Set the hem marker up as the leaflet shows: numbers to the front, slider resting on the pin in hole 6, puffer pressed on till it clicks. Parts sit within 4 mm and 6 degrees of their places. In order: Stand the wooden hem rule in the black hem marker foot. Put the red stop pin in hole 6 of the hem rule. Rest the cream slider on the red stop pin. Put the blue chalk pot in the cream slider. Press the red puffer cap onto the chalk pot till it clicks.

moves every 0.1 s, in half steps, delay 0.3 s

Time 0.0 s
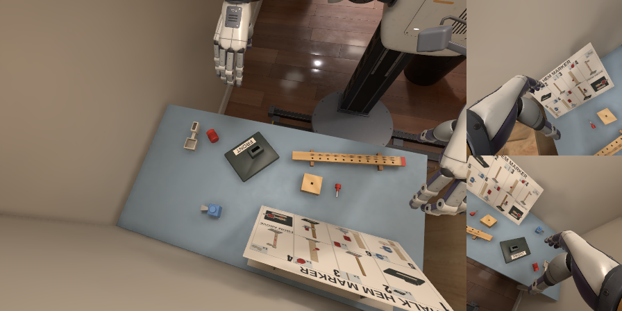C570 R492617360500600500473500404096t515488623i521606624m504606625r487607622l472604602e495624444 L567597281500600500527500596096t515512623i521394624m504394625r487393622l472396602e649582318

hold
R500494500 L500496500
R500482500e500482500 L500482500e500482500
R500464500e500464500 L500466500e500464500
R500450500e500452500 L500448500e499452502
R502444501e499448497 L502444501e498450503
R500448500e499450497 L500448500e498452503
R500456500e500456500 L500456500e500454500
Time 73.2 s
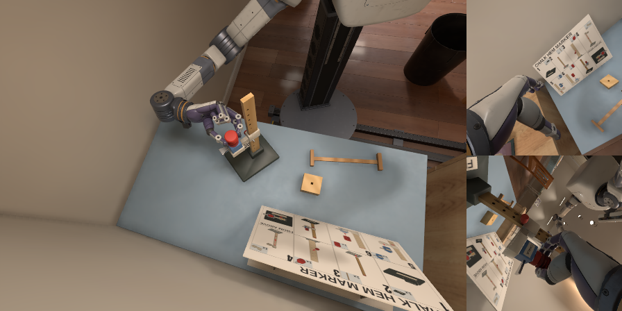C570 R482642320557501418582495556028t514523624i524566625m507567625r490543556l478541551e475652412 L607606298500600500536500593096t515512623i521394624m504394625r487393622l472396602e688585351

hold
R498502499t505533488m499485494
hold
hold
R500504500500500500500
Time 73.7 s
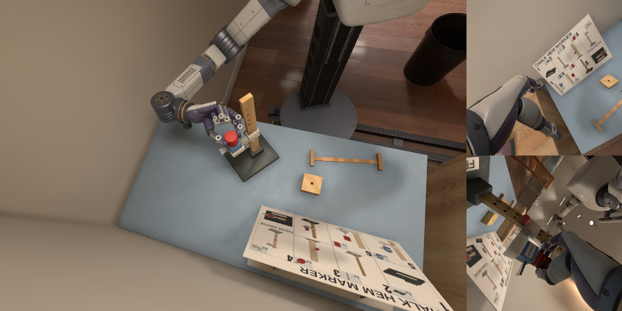C570 R482642320556501417583495556028t513523624i524566625m506567625r490543556l478541551e475652412 L607606299500600500536500593096t515512623i521394624m504394625r487393622l472396602e689585351

hold
hold
R500502500502500501500
Rt503525493i498487496m500489496
Rt501509498i499495499m500496499
R500502500t500499500i500501500m500501500
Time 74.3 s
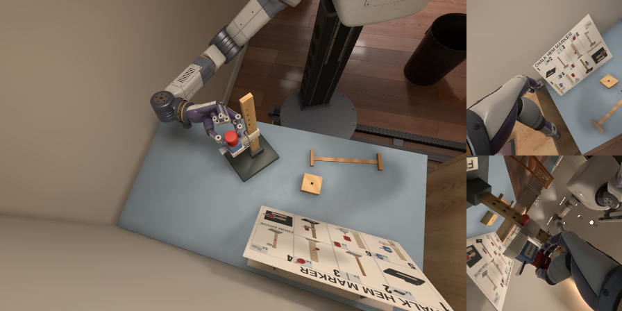C570 R482642320556501417582494556028t514523624i524566625m506567625r490543556l478541551e475652412 L607606298500600500536500593096t515512623i521394624m504394625r487393622l472396602e688585351

Rt500497500i500503500m500503500
Rt500496500i500505500m500505500
Rt501490500i500513500m500513500r500498504l500500503
Rt501492500i500511500m500510500r500499504l500499503
Rt501496500i500507500m500506500r500498507l501498506
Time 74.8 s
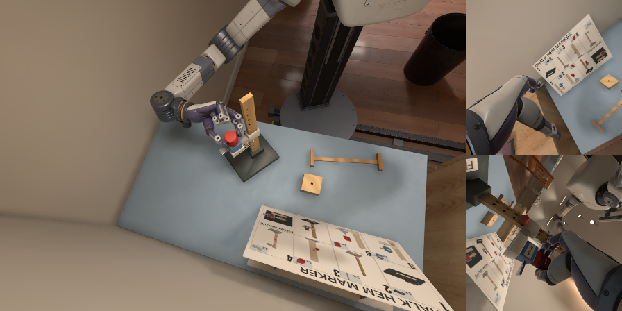C570 R482642320556502417582494556034t513520624i524569626m506569625r490543556l478541551e475652412 L607606298500600500536500593096t515512623i521394624m504394625r487393622l472396602e688585351

Rl500499503
Rt501502500r500500504
Rr500500502l500500502
Rr500500502
hold
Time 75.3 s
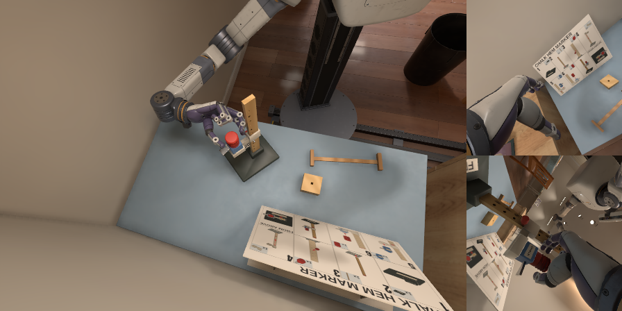C570 R482642320556502417582494556051t514513624i524580626m506579625r490541563l478540556e475652412 L607606298500600500536500593096t515512623i521394624m504394625r487393622l472396602e688585351

Rr500500502l500500502
R499498502
R494492510
R487484520l501499501
R480476532
R475472541
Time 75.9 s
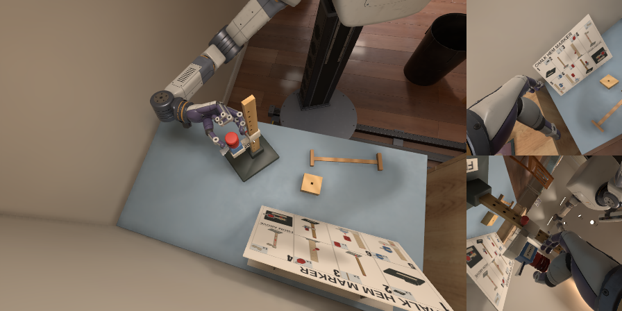C570 R482642320556502417582494556050t515514624i524580626m506579625r490541566l478540559e475652412 L607606298500600500536500593096t515512623i521394624m504394625r487393622l472396602e688585351

R469466549e488484530
R465462556
R467460557
R470462552501500498500
R474468545
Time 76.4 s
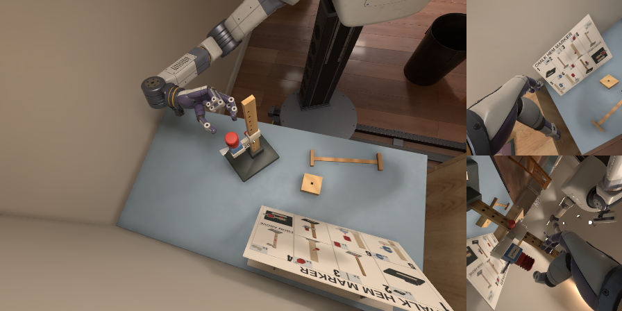C570 R476635330556502417583494556050t515514624i524580626m506579625r490541566l479539560e474650417 L607606298500600500536500593096t515512623i521394624m504394625r487393622l472396602e689585351

R480474537e494488522
R489486521500500500500
hold
hold
hold
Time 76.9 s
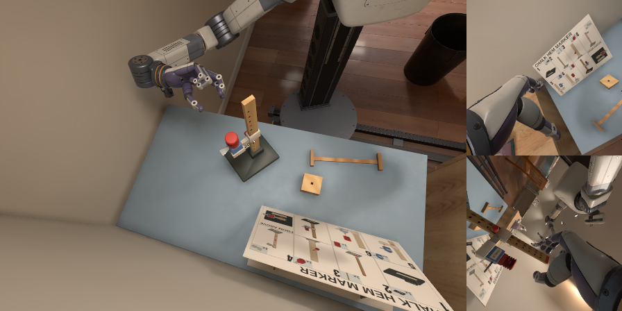C570 R469627341556503417583493556050t515514624i524580626m506579625r490541566l479539560e472647423 L607606298500600500536500593096t515512623i521394624m504394625r487393622l472396602e689585351

hold
hold
hold
hold
hold
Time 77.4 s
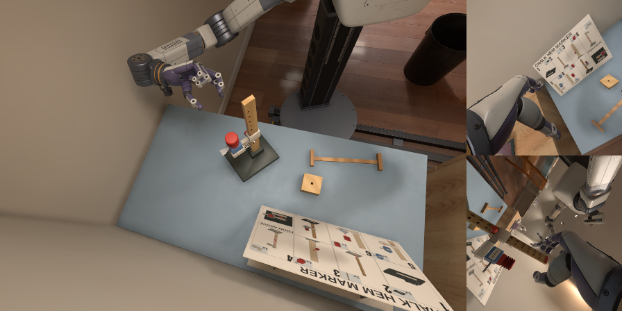C570 R469627342556503417583493556050t515514624i524580626m506579625r490541566l479539560e471646424 L607606298500600500536500593096t515512623i521394624m504394625r487393622l472396602e688585351

hold
hold
hold
hold
hold
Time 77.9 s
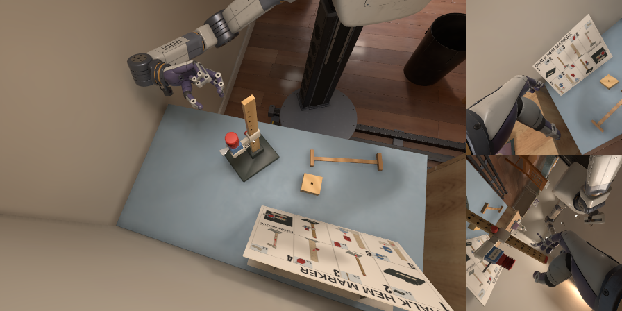C570 R469627342556503417583493556050t515514624i524580626m506579625r490541566l479539560e471646424 L607606298500600500536500593096t515512623i521394624m504394625r487393622l472396602e688585351

done
